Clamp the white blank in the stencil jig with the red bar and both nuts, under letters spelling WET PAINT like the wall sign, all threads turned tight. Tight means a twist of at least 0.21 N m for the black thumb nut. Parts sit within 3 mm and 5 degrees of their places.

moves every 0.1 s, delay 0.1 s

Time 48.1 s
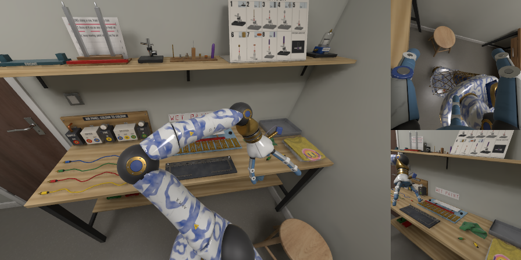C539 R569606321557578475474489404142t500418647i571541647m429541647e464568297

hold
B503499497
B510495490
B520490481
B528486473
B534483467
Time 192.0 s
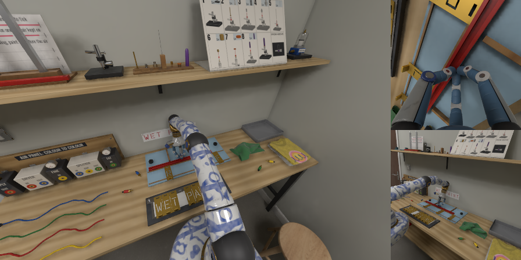C539 R474674392513593464469538587003t500491647i509506647m492506647e500598343

Rt500504498i494496496m506495496
Rt500510495i488492492m513491492
Rt500513493i483489489m517489488
Ri484490490
R501496498502500500500
R502493497504500501500i485490490m516490490
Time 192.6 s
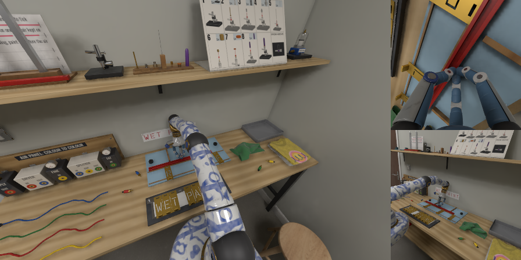C539 R474674393513593464469538587000t500494647i506505647m494505647e500598343

R502493497t500504496i493494493m507494493
Rt500487499i508503498m492503498
R500499500500500500500t500479500i519509499m481509499
Rt500479501i519510501m481510501
Rt500486501m485508501
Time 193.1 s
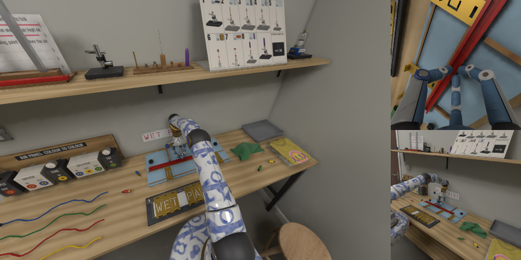C539 R475672392512594468469534589012t500484646i512507645m489507645e502592341

R500500500
hold
hold
R501503499
R501505498
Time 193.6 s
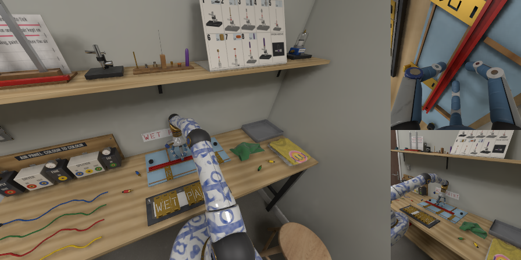C539 R475672392512594468469534589043t500470647i526515647m474515646e502592342

R501505499
R500504499
hold
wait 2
R500501499
R500502499
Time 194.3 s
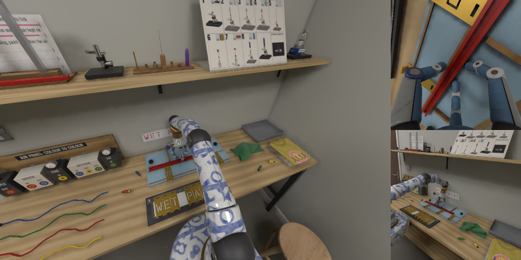C539 R475674391512594468469534589043t500470647i526514647m474515646e502592342

R500500500i501501500
R500499499
hold
hold
hold
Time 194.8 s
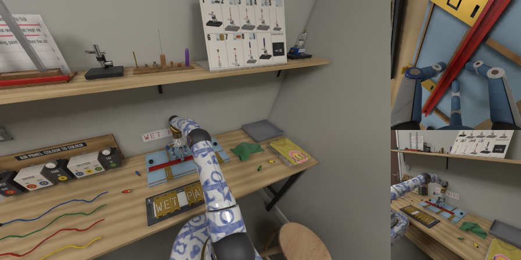C539 R475674391512594468469534589044t500470647i526515646m474515646e502591342

hold
R501500499500501501500
R501500498
R501500497
R501500498
R501500498
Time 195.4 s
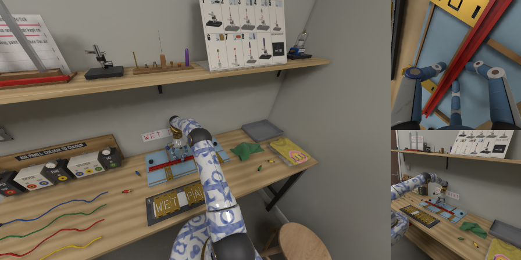C539 R475675390511594468469534589044t500470647i526515646m474515646e503590341

hold
R500499499
R500497499
R501496498
R501496498
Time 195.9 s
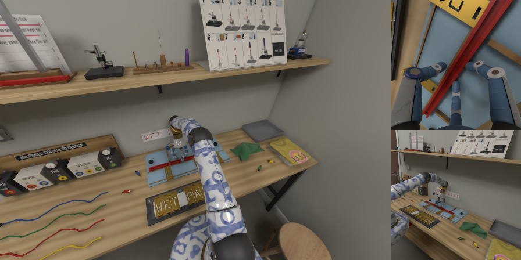C539 R475674390511594468469534589044t500470647i526515646m474516647e503589341

R501496498i500499500
R501496497i500498500m501497500
R501496497m501496500
R502496496
R502496496i499497500m501495500
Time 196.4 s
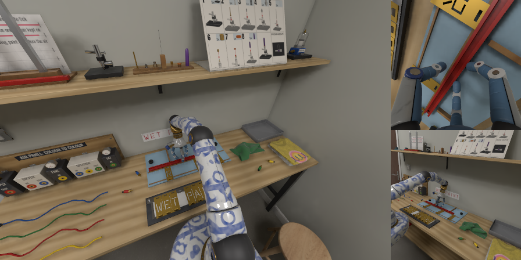C539 R476672389511594468469534589046t500470647i526517647m474518647e504587340

R502496496i499496500m501494500
hold
Ri499496499m500494499
Rm500494499
hold
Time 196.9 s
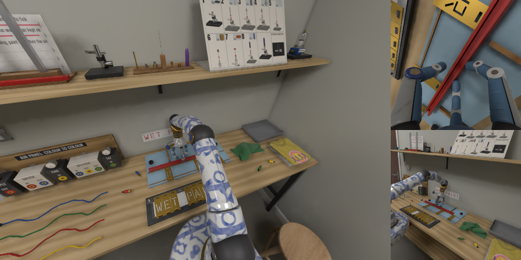C539 R476671388511594468469534589044t500470647i526515647m474516647e504585339

Rm500495499
hold
Ri499500500
hold
R500500498
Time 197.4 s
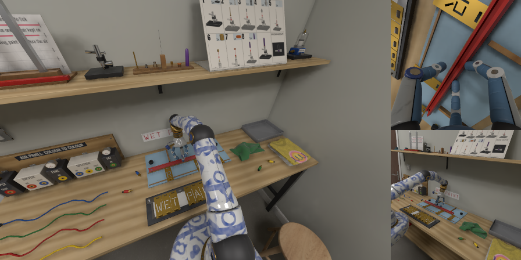C539 R476671388511594468469534589043t500470647i526513646m474515647e504585339

R501499497i500501500
R501498497
R501498497
R501498497m500497500
R501498496
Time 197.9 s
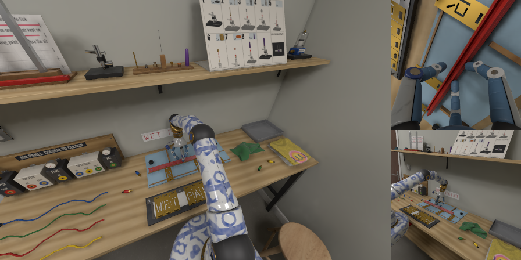C539 R476670387511594468469534589043t500470647i525514646m474514646e505583339

R501498496
R501498497m501499500
R501499498
hold
hold
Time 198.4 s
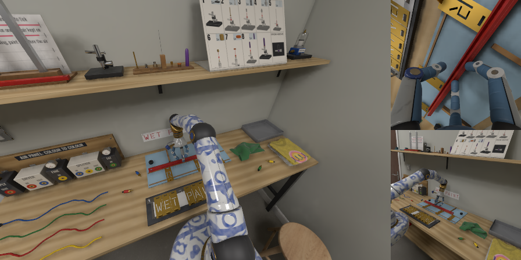C539 R477669386511594468469534589043t500470647i525514646m474513646e505582338

R501500498m500500501
R501500497m500501500
R501500497
R501500496m499500500
R502499495
